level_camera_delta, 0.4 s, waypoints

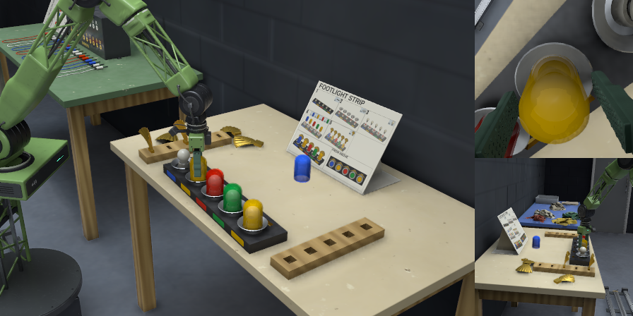R -128 879 1701, 0 100 0, -1 0 100, 75. Base. Camera 959, 0 44 90, 100 0 0

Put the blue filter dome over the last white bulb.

R500476500500500500501
